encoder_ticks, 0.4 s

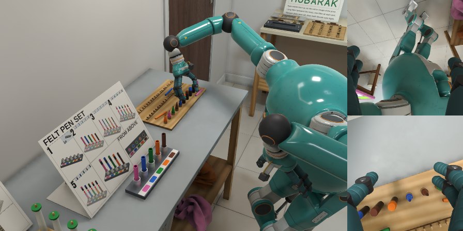R joints 126 100 -105 101 -49 88 159, 407 -351 103, -31 36 -88, 75 66 1, 83, tips 0 -50 146, 12 50 146, -12 50 147. L joints 124 120 -75 131 -39 104 -8, 248 320 210, -34 -24 -91, 60 -80 -1, 126, tips 0 75 145, 12 -74 147, -12 -74 147. Torso joints 374. Base. Camera 627 976 888, -9 -82 -56, -99 11 0
3480,3189,858,3199,1492,3045,3853,83,0,-50,146,12,50,146,-12,50,147,3460,3417,1199,3535,1602,3230,1957,126,0,75,145,12,-74,147,-12,-74,147,374,0,0,2048

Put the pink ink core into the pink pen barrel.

3472,3403,896,3382,1231,3028,3706,83,0,-50,146,12,50,147,-12,50,147,3461,3417,1199,3535,1602,3230,1958,126,0,75,145,12,-74,147,-12,-74,147,374,0,0,2048
